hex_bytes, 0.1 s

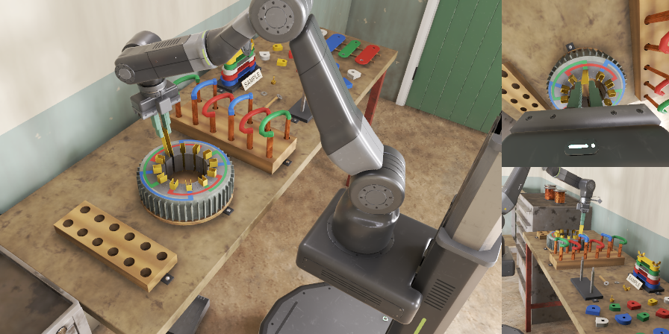R -192 728 927, 11 99 -1, 74 -8 67, 13. Base. Camera 891, 3 67 74, 100 -5 0

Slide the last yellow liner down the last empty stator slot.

7DC81D85487187E7E4E85800800800
